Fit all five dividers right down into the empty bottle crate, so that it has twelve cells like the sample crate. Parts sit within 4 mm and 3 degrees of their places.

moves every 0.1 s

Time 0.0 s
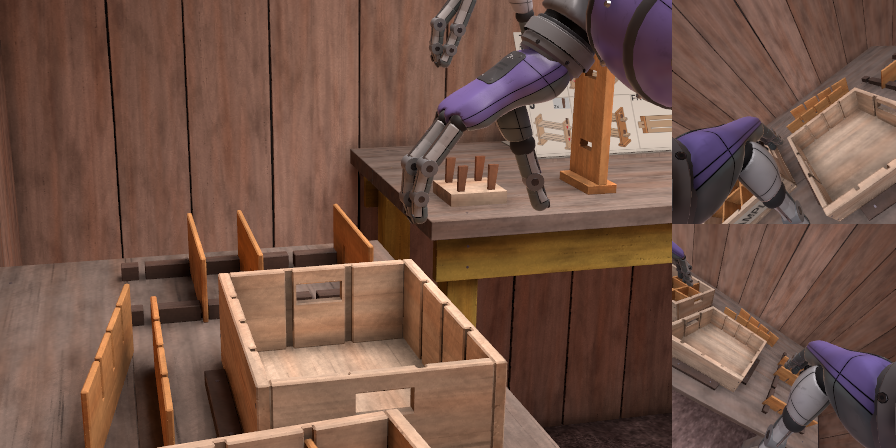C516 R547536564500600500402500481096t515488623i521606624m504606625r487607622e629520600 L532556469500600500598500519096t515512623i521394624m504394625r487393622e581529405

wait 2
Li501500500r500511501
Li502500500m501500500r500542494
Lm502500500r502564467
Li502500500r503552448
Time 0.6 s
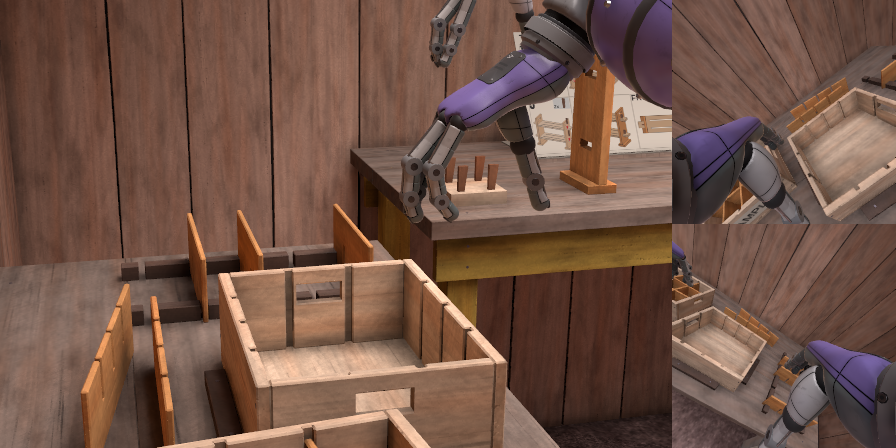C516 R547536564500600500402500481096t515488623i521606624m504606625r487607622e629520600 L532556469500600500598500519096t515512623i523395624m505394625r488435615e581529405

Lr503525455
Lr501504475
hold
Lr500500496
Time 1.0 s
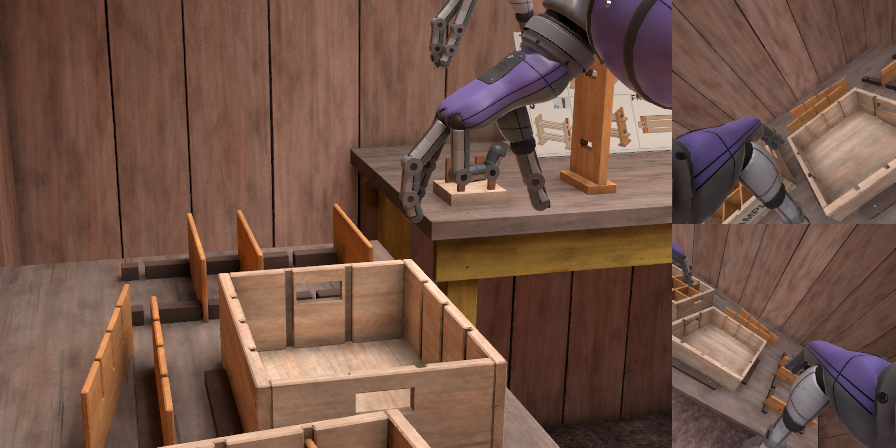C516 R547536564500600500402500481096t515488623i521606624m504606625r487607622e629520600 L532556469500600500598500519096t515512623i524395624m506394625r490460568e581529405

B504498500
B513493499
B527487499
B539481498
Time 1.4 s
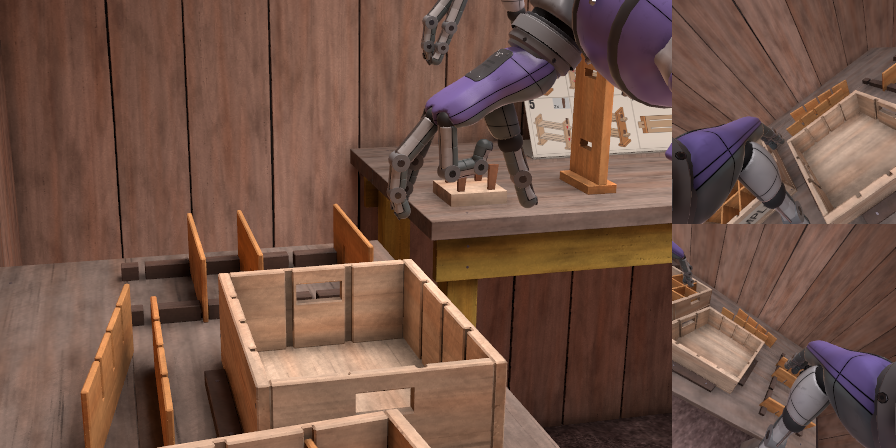C516 R544535565499600500402499481096t515488623i521606624m504606625r487607622e624520602 L529556470500600500598500519096t515512623i524395624m506394625r490460566e576529407

B549476498
B554472498
B556472498
B554473498
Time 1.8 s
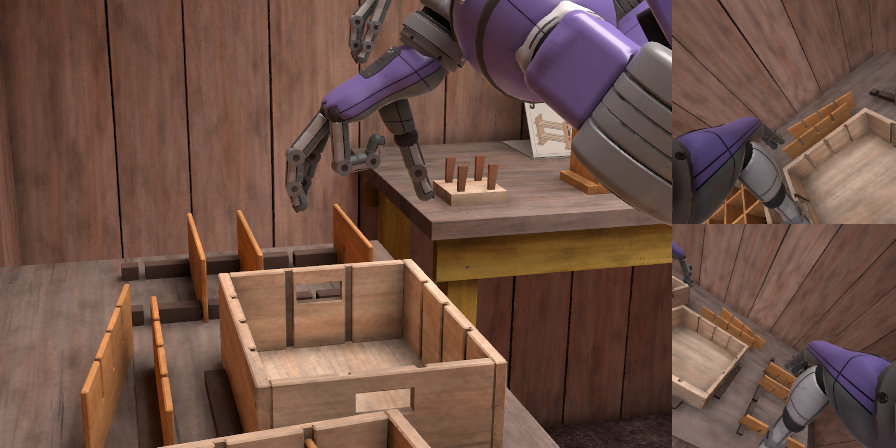C516 R518535573500600500402500482096t515488623i521606624m504606625r487607622e601520609 L503556478500600500598500518096t515512623i524395624m506394625r490460566e552529414

B547476498
B539480498
B526487499
B513493499
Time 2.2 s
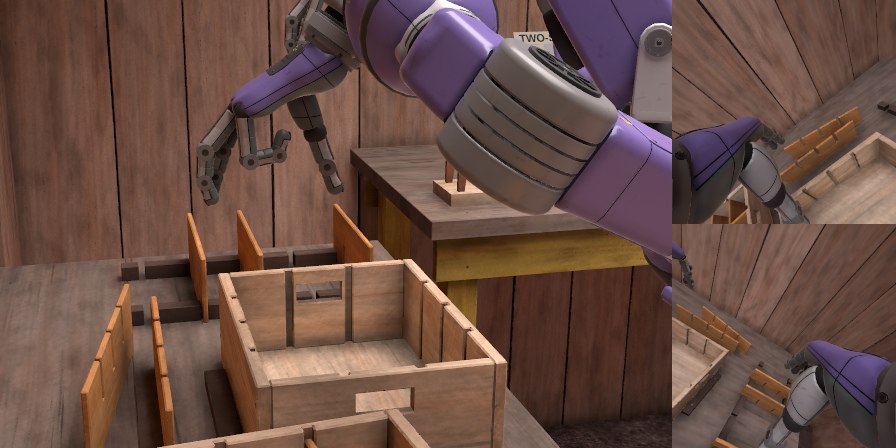C516 R500536579500600500402500483096t515488623i521606624m504606625r487607622e584520614 L484556484500600500598500518096t515512623i524395624m506394625r490460566e533529420

hold
hold
hold
hold
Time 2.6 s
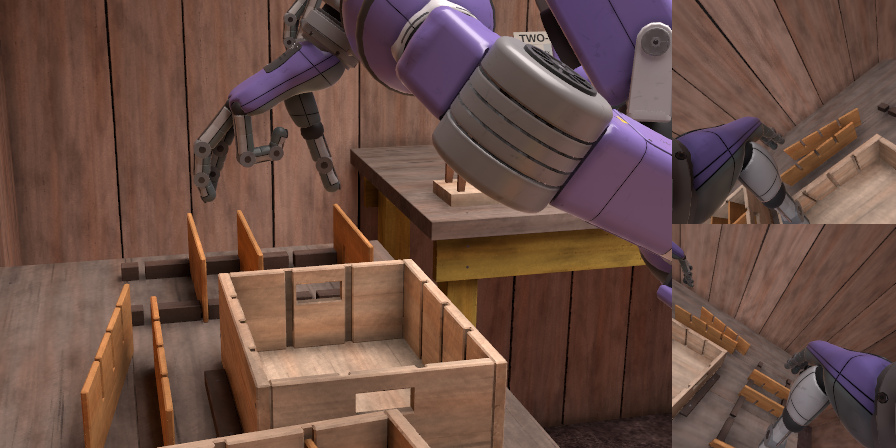C516 R500535579500600500402500483096t515488623i521606624m504606625r487607622e583520615 L485556484500600500598500518096t515512623i524395624m506394625r490460566e532529420

hold
hold
hold
L492504502t500496501i500507501m500504500
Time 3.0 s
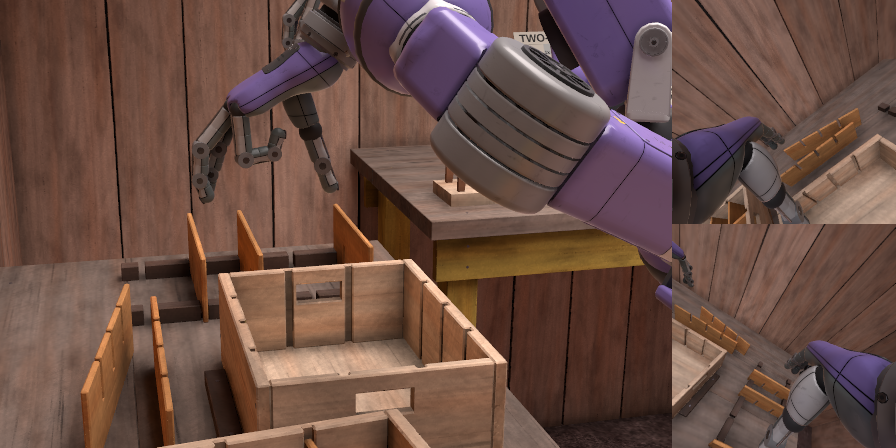C516 R500536579500600500402500483096t515488623i521606624m504606625r487607622e583520615 L484556484500600500598500518096t515512623i524395624m506394625r490460566e532529420

L482508504500501500500t500491501i500512501m500509500
L475512506t500489501i500514501m500512500
L471512508500502500500t500487500i500512500m500512500
L470513508t500488500i500511500m500512500
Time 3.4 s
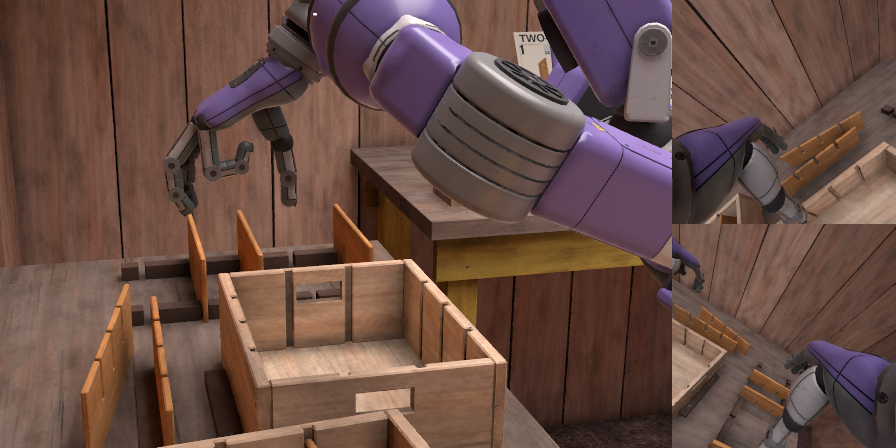C516 R500536579500600500402500483096t515488623i521606624m504606625r487607622e583520615 L476559486501600500599500517081t515502624i524408626m506404625r490460566e529532424

L470513508500502501500t500487500i500511500m500512500
L470514507t500486500i500511500m500512500
L470514507500502501500t500487500i500512500m500512500e492507514
L470514508t500489500i500512500m500512500
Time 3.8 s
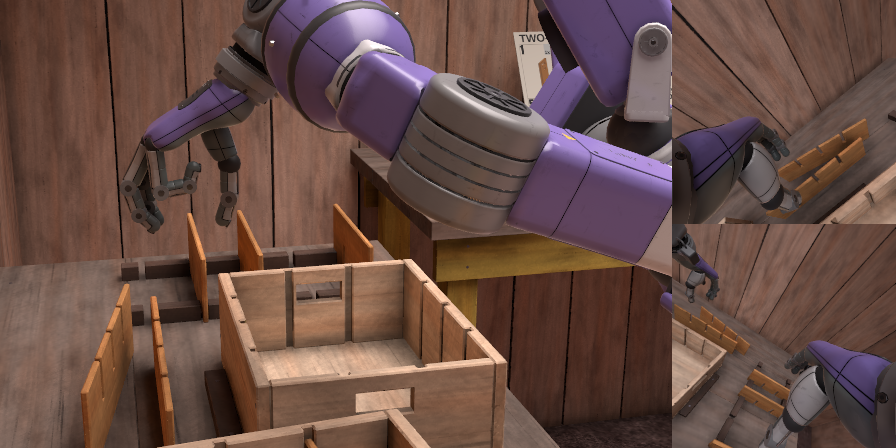C516 R500536579500600500402500483096t515488623i521606624m504606625r487607622e583520615 L462566489501600500599500514047t515484624i524424626m506420625r490460566e525536430

L470513508t500491500i500506500m500511500
L470514507501501501500t500498500i500504500m500505500
L471515507501502501500t500498500m500504500
L471517507500502501500i500503500m500501500
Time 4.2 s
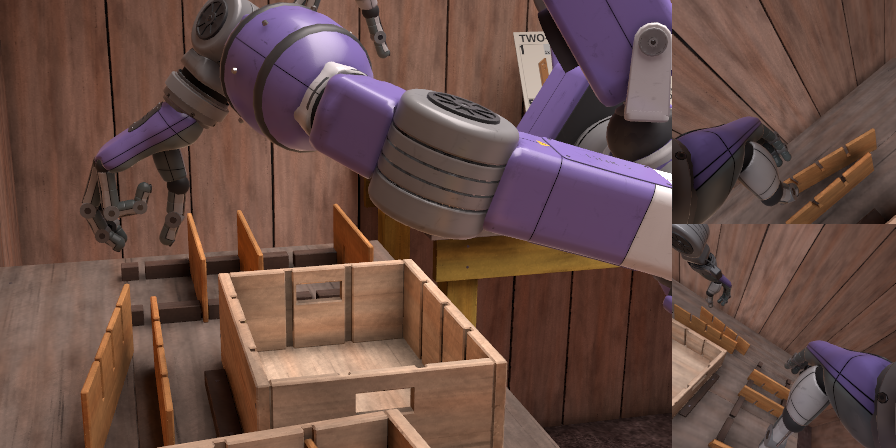C516 R500536579500600500402500483096t515488623i521606624m504606625r487607622e583520615 L450572492500600500599500512032t515478624i524431626m506430625r490460566e521540438

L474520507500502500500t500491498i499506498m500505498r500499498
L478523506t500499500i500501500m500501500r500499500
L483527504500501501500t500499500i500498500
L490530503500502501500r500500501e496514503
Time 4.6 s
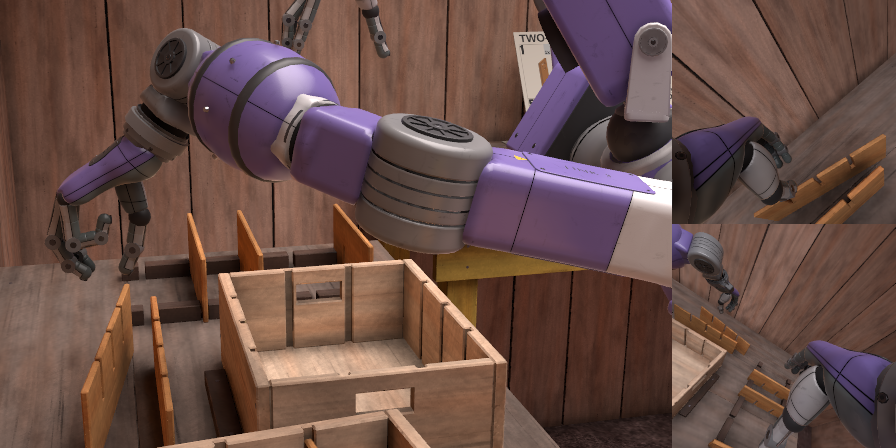C516 R500536579500600500402500483096t515488623i521606624m504606625r487607622e583520615 L441580495501600500600499510025t515474624i523434625m506433625r490459566e518546445

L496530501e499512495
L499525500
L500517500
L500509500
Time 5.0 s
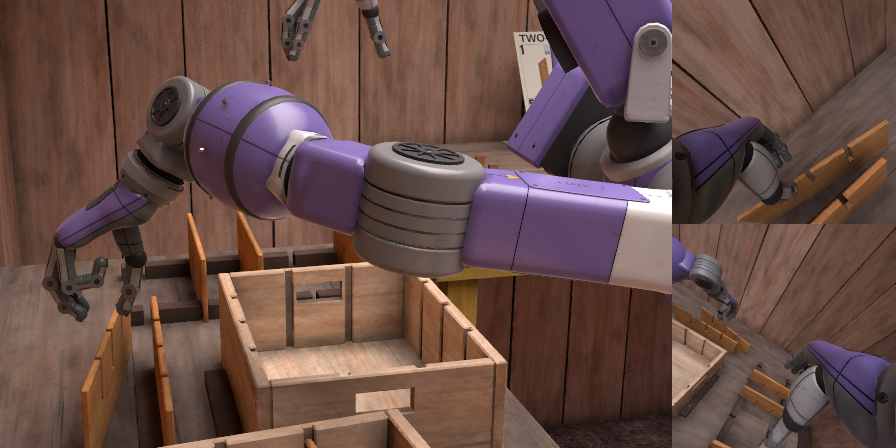C516 R500536579500600500402500483096t515488623i521606624m504606625r487607622e583520615 L439592495500600500600500508028t515475624i524431625m506432625r490459566e517551444

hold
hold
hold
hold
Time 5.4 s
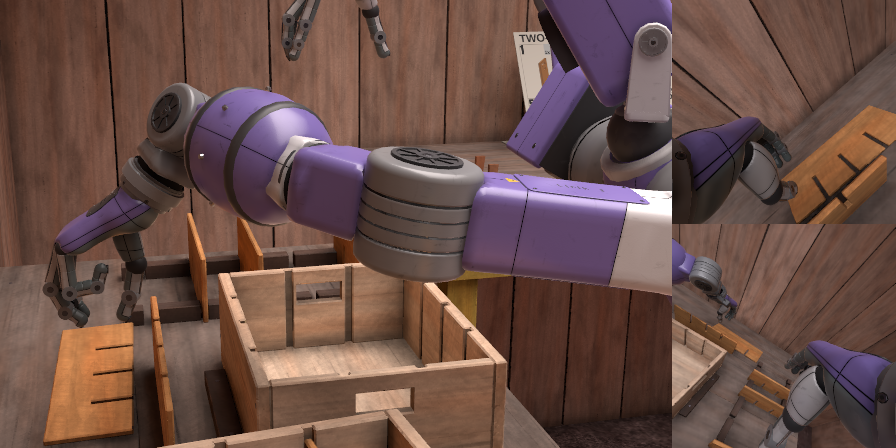C516 R500536579500600500402500483096t515488623i521606624m504606625r487607622e583520615 L439593495500600500600500508028t515475624i524431625m506432625r490459566e517551443

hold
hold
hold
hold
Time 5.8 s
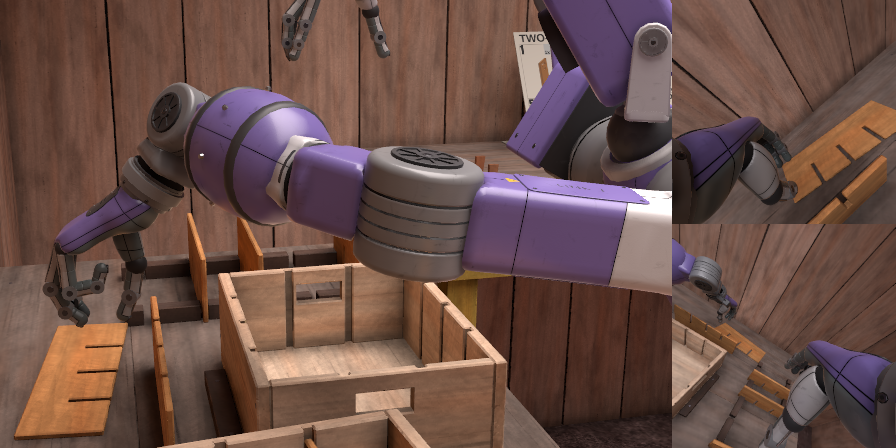C516 R500536579500600500402500483096t515488623i521606624m504606625r487607622e583520615 L439592495500600500600500508028t515475624i524431625m506432625r490459566e517551443

L506500497500499500500
L513500492500497500500
L523500486500494500500
L529501482500492500500
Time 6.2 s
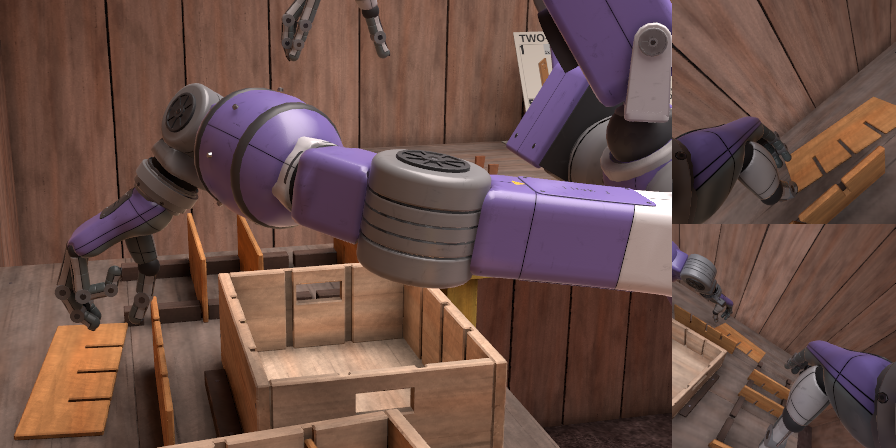C516 R500536579500600500402500483096t515488623i521606624m504606625r487607622e583520615 L444592492500600500599500513028t515475624i524431625m506432625r490459566e518551437

L529501482500492500500
L525501485500493500500
L518500490500495499500
L511500494
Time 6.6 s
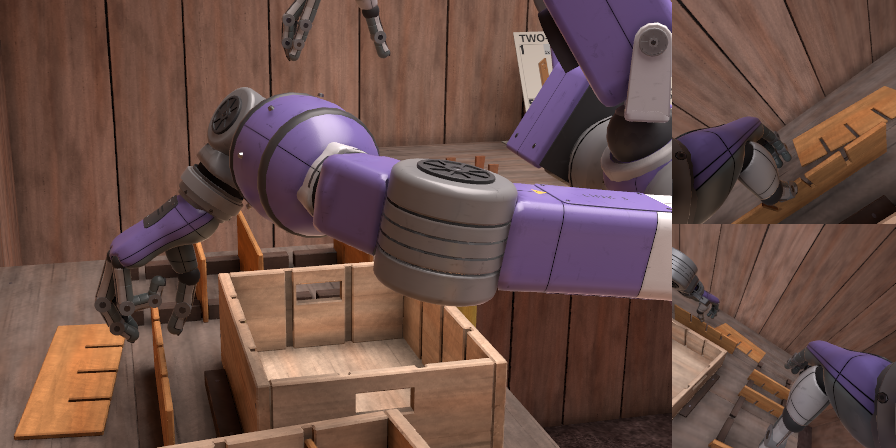C516 R500536579500600500402500483096t515488623i521606624m504606625r487607622e583520615 L455593486499600500598501522028t515475624i524431625m506432625r490459566e521550428

L505500497500499499500
hold
hold
hold
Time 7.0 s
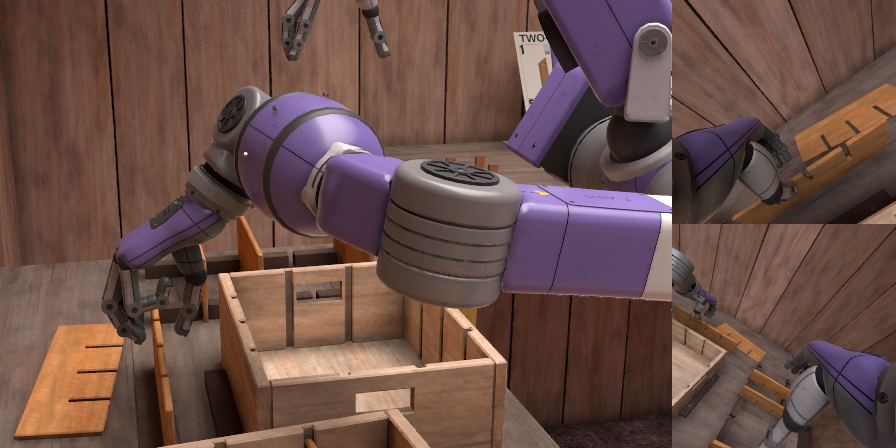C516 R500536579500600500402500483096t515488623i521606624m504606625r487607622e583520615 L456593485500600500597500523028t515475624i524431625m506432625r490459566e522550427

L501510500e500502499
L501521500t500498500i500503500m500503500e499507499
L501528500t500495500i500505500m500505500e498511500
L500528500499500500500
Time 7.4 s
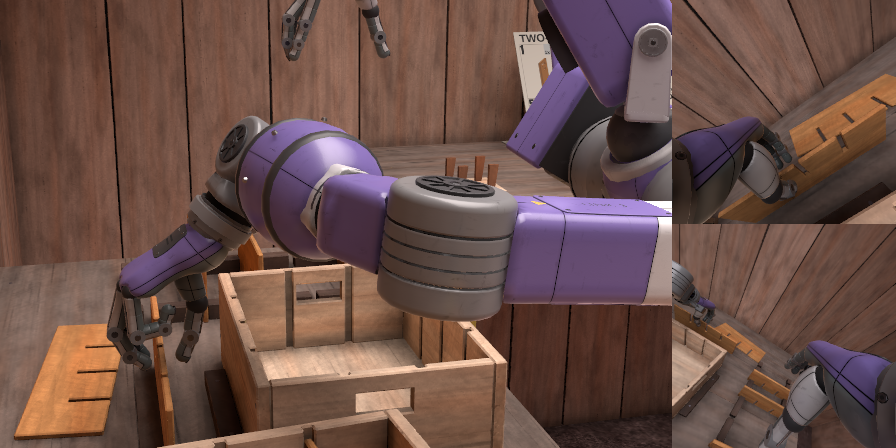C516 R500536579500600500402500483096t515488623i521606624m504606625r487607622e583520615 L456601485500600500597500523022t515472624i524435625m506436625r490459566e521553427

L500521500t500496500i500505500m501505500
L500515500t500497500i500505500m501505500
L500507501t500497500i500505500m500505500
Lt500497500i500505500m500505500
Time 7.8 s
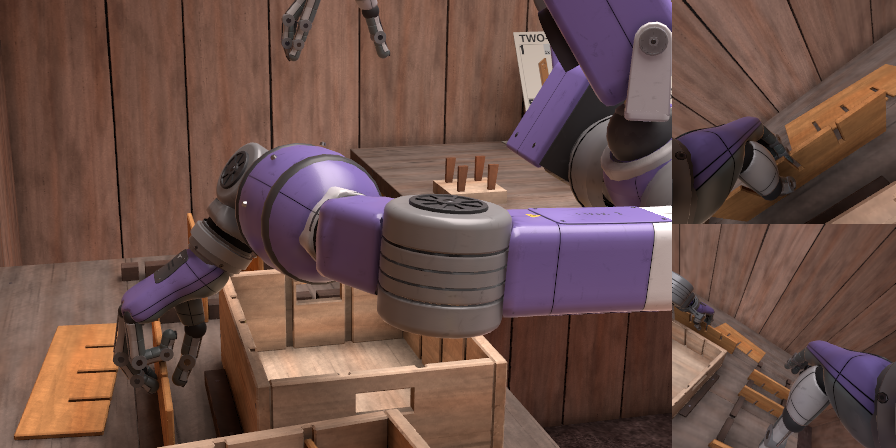C516 R500536579500600500402500483096t515488623i521606624m504606625r487607622e583520615 L456607485500600499597500523012t515468624i524441625m506441625r490459566e521556427

Lt500496500i500505500m500505500
Lt500496500i500505500m500505500
Lt500496500i500506500m500506500
Lt499500500m500501500
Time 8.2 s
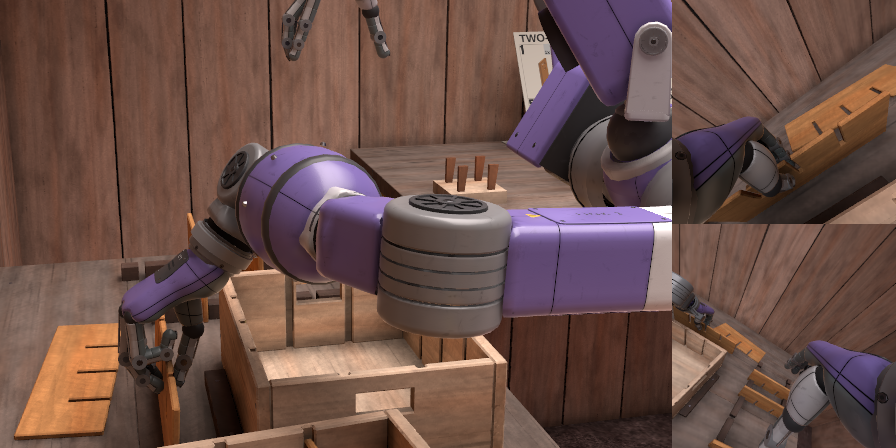C516 R500536579500600500402500483096t515488623i521606624m504606625r487607622e583520615 L456607485500600499597500523004t515466625i524446626m507446626r490459566e521556427

L500498500t500494498i499503499m500503498r500500499
L500488499t501486495i498504497m499505496r500500497
L500475500t502481493i498506496m499507495
L500458500t502483494m499507496r500500497
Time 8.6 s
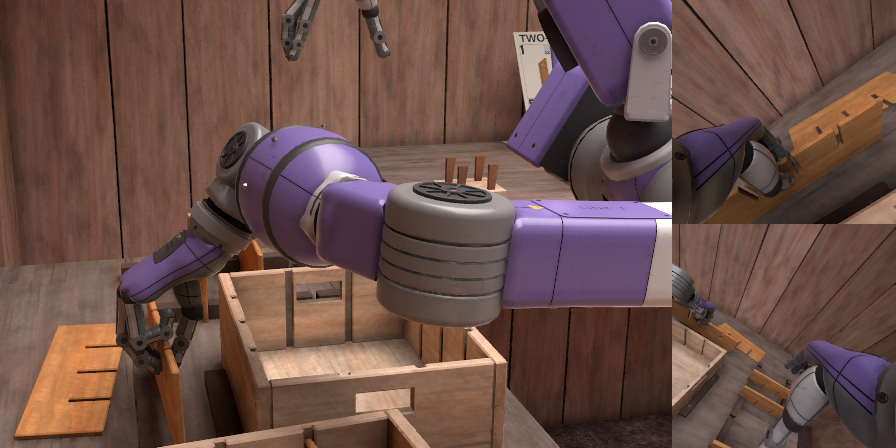C516 R500536579500600500402500483096t515488623i521606624m504606625r487607622e583520615 L456600485500600499597500523002t515463624i523446625m506447624r490459564e521554427

Re500501500 L500448500i499508497m499508497r500500497e503472504
L500441500e505468505
L503443501r500500497e505470507
L516452503r500500497e507474502
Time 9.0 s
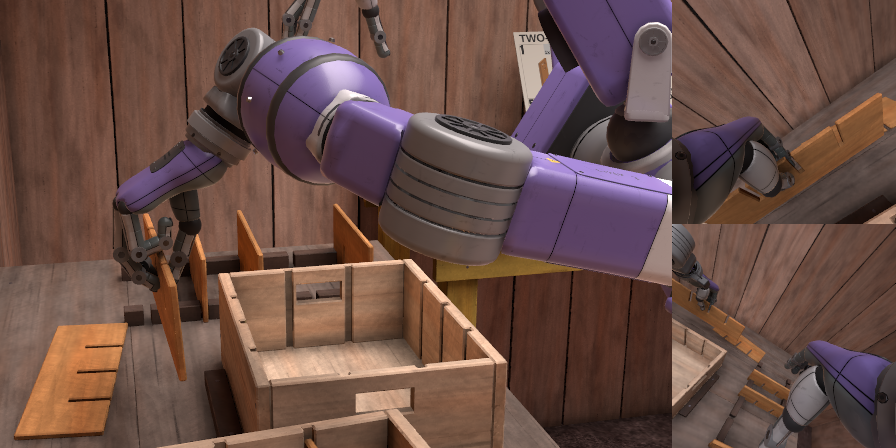C516 R500536579500600500402500483096t515488623i521606624m504606625r487607622e583520615 L457576486500600500597500523002t515464624i524446625m506447625r490459560e523542429

L531462506
L545481509r500499497
L553494510499499500500
L557504511e507491492
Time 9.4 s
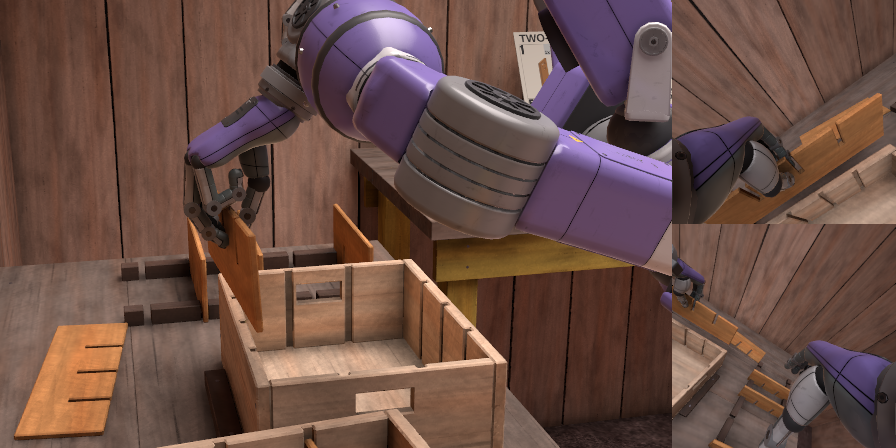C516 R500536579500600500402500483096t515488623i521606624m504606625r487607622e583520615 L476569490499600499597501524002t515464624i524446625m506447625r490458557e526536426

L557506511499500500500t501484494r499499499
L557506511499500500500
L556506512
L552506511e505483508
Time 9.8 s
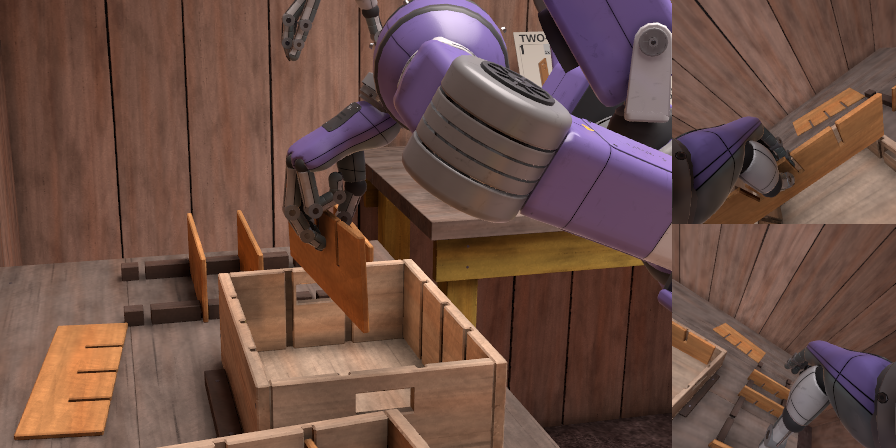C516 R500536579500600500402500483096t515488623i521606624m504606625r487607622e583520615 L500572495498600498597503523002t515464624i524446625m506447625r489457556e528533426

L546505509e508477509
L535504506499500499500e506482509
L522503505e502491507
L510502503
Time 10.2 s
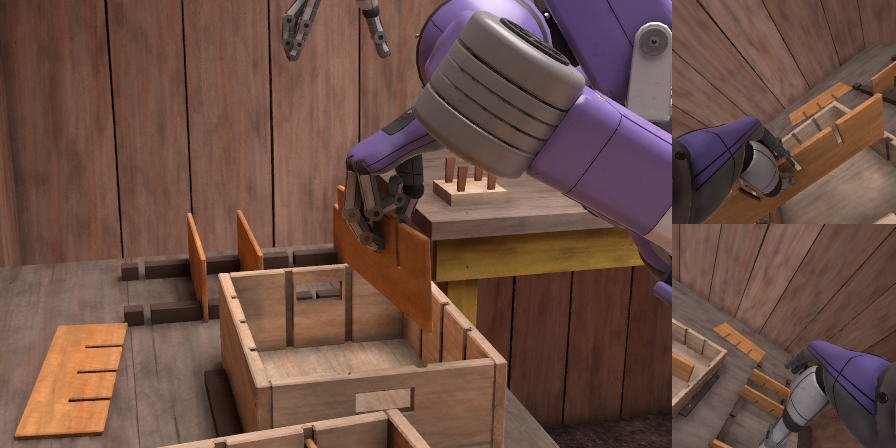C516 R500536579500600500402500483096t515488623i521606624m504606625r487607622e583520615 L512573497498600497597502523002t515464624i524446625m506447625r489457556e530526429

hold
hold
hold
L499502500501502502500
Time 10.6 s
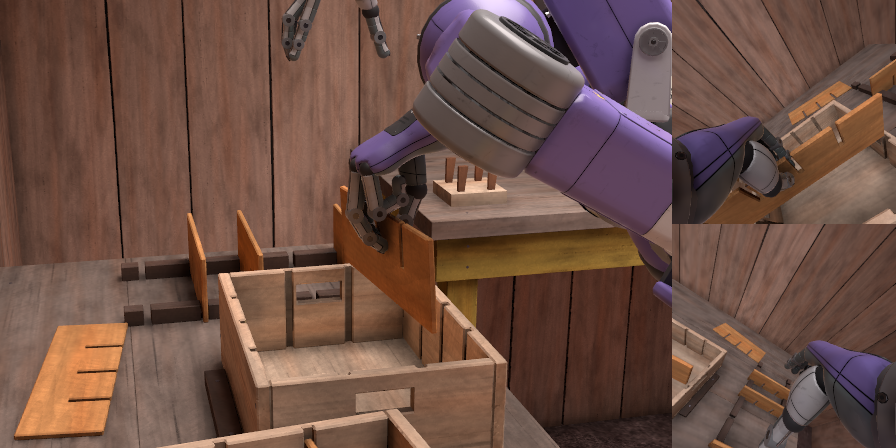C516 R500536579500600500402500483096t515488623i521606624m504606625r487607622e583520615 L513573497498600497597502523002t515464624i524446625m506447625r489457556e530525429

L498504500502505504500
L499505500
L500505500
L500507501
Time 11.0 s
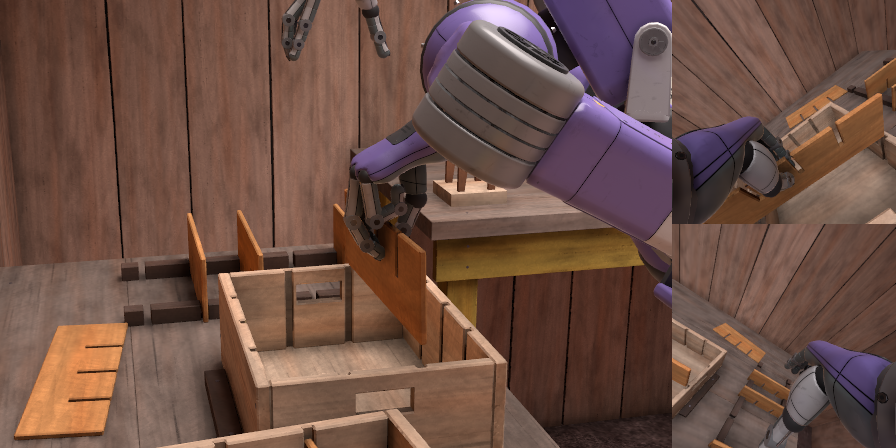C516 R500536579500600500402500483096t515488623i521606624m504606625r487607622e583520615 L512575497495600499598505519002t515464624i524446625m506447625r489457556e530527428

L500508500
L500507500
L500506500
L500506501
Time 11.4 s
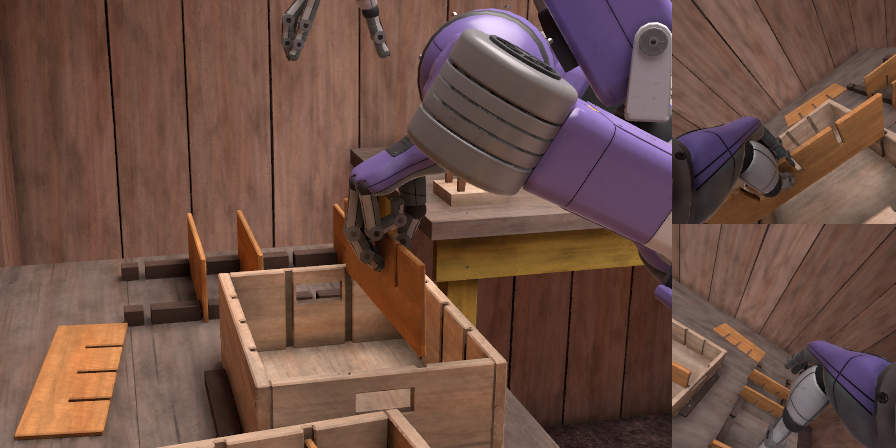C516 R500536579500600500402500483096t515488623i521606624m504606625r487607622e583520615 L512578497495600499598505519002t515464624i524446625m506447625r489457556e529528428

L500506502501500501500
L500505501502500501500
L500504499
L500504498502500500500
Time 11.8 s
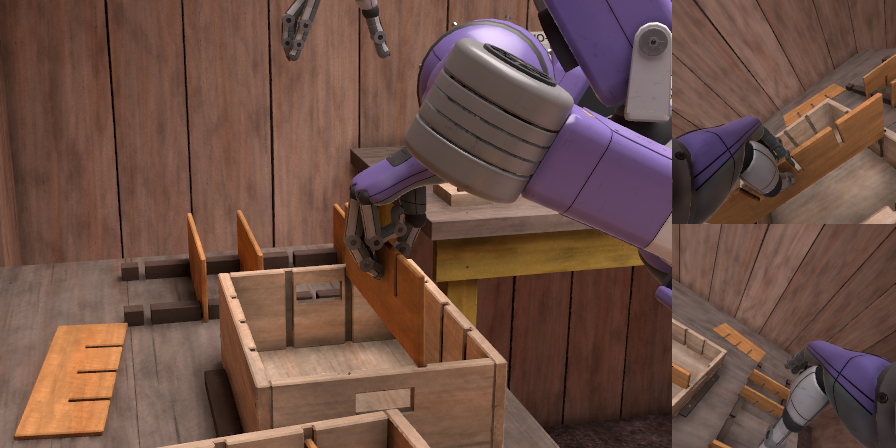C516 R500536579500600500402500483096t515488623i521606624m504606625r487607622e583520615 L512581498494600501598506519002t515464624i524446625m506447625r489457556e528530428

L501504498
L500502499501500500500
L500501500
L500500500t500484495i497509497r500499499
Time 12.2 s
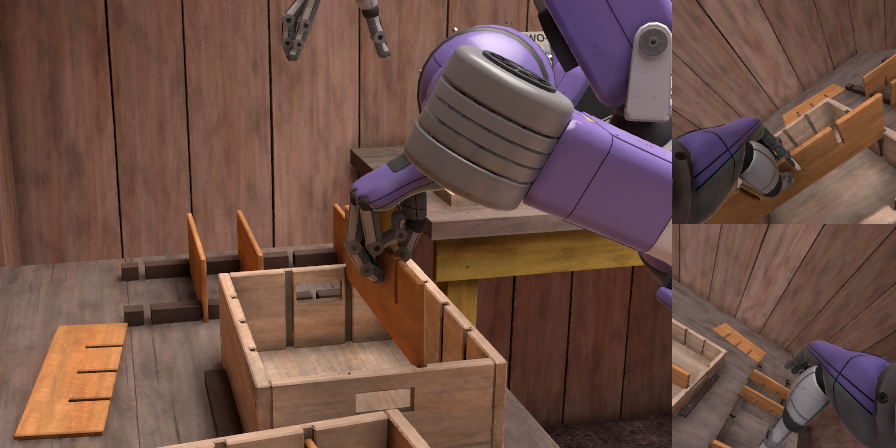C516 R500536579500600500402500483096t515488623i521606624m504606625r487607622e583520615 L512582497494600502598505519002t515464624i524446625m506447625r489457556e528531427

hold
L500500500
L500505499501500501500
L500511498502500501500
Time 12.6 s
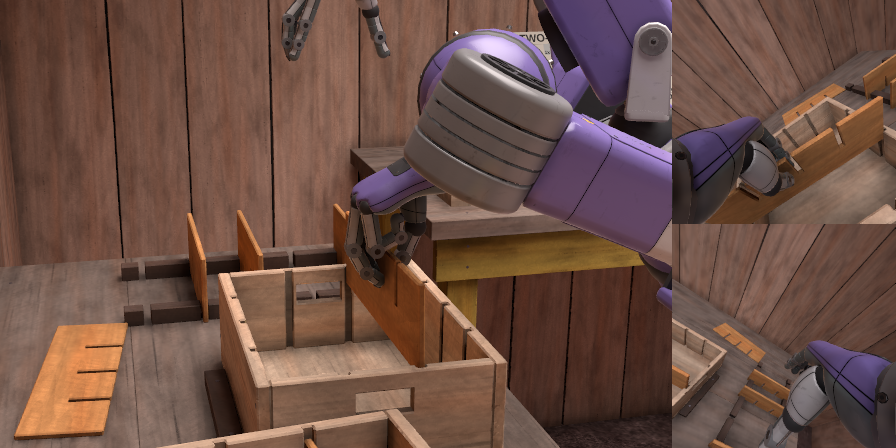C516 R500536579500600500402500483096t515488623i521606624m504606625r487607622e583520615 L512583497493600503598506519002t515464624i523446626m505447625r489456555e528532426

L500516498
L500519499
L501522500
L501525500
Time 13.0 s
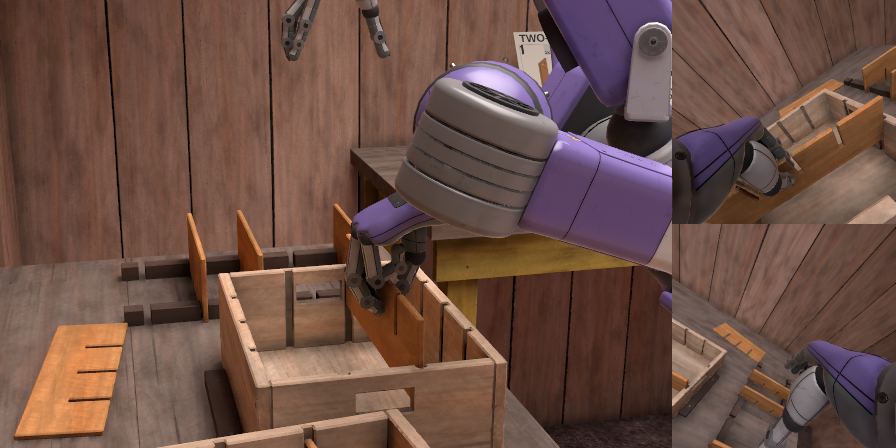C516 R500536579500600500402500483096t515488623i521606624m504606625r487607622e583520615 L512591497493600504598506519002t515464624i523446626m505447625r489456555e526536426

L500526500e494512501
L500525500e495510502
L500521500
L500517500
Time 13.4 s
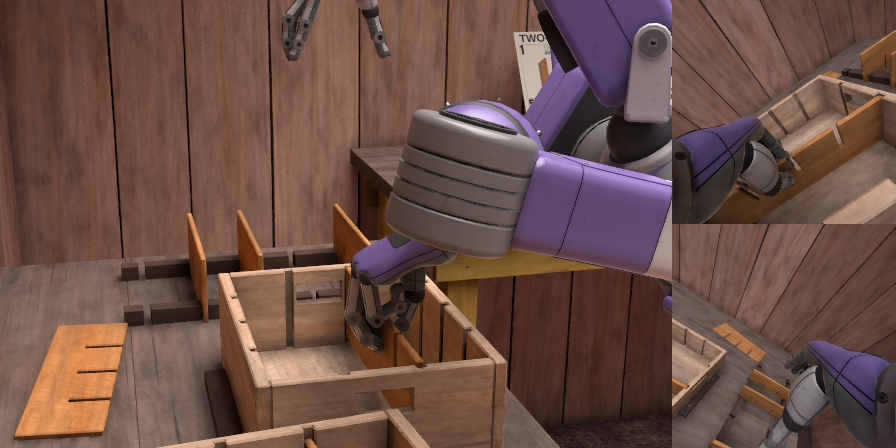C516 R500536579500600500402500483096t515488623i521606624m504606625r487607622e583520615 L512601497493600504598506519002t515464624i523446626m505447625r489456555e524541427

L500511500
L500507500
L500503500
hold
hold
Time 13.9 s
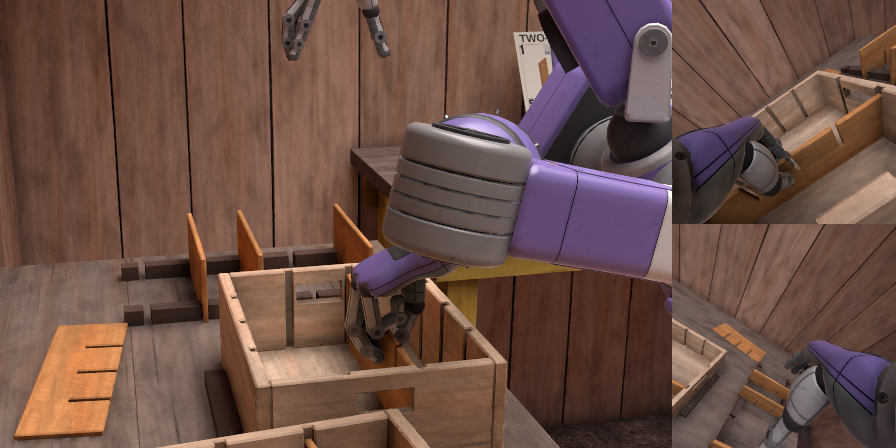C516 R500536579500600500402500483096t515488623i521606624m504606625r487607622e583520615 L512604497493600504598506519002t514464624i523446626m505447625r489456555e523543428

Lt501488496i499506497m500506497
L500500499t500496499i500502499m500502499
Lt500501500i500499500m500499500
L500499500t500501500i500499500m500499500
L500498500t500502500i500498500m500498500
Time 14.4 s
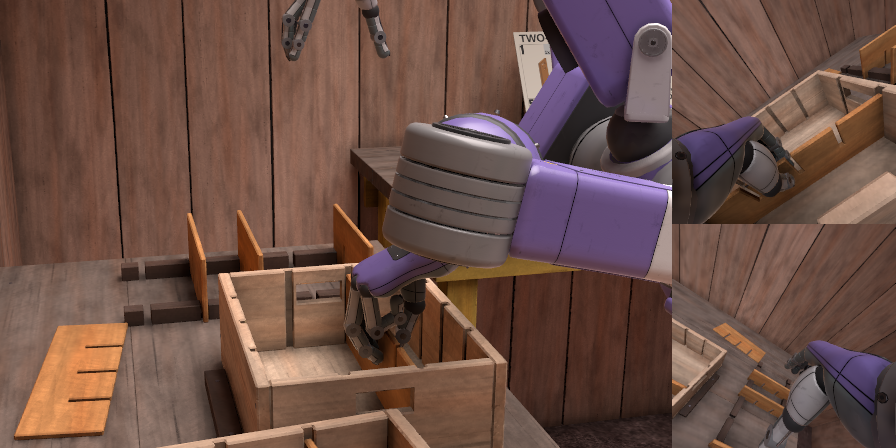C516 R500536579500600500402500483096t515488623i521606624m504606625r487607622e583520615 L512603497493600504598506519005t515466625i523445626m506446626r489456555e523543428

L500496500t500499500i499500500m500500499
L500490500t500502500i499497500m500497500
L500482500i500496500m500496500r500501502
L500467500t500508500i501491500m500490500r500502505
